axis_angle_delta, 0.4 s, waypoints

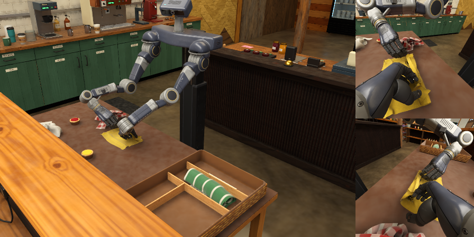R 489 -125 47, -47 4 -88, 4 100 3, 47, tips 15 16 124, 21 78 125, 4 78 125, -12 78 122, -28 80 109. L 491 70 34, -59 0 -81, 4 100 -3, 26, tips 15 -28 124, 21 -68 126, 4 -70 127, -14 -71 123, -29 -73 110. Base. Camera 1514 1401 964, -65 -62 -44, -69 72 0

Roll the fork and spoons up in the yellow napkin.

right position: 0.1 0.0 0.3; rotation: -0.53 -0.85 0.01 0.8; gripper: 4.7; thumb: 0.0 0.0 0.0; index: 0.0 0.1 0.0; middle: 0.0 0.0 0.0; ring: 0.0 0.0 0.0; little: 0.0 0.0 0.0
left position: 0.0 0.5 0.0; rotation: 0.65 0.74 0.18 0.1; gripper: 4.8; thumb: -0.1 1.3 0.0; index: -0.1 -1.0 -0.1; middle: 0.0 -0.8 0.0; ring: 0.2 -0.6 -0.1; little: 0.1 -0.7 -0.1
base: 0.0 0.0 0.0
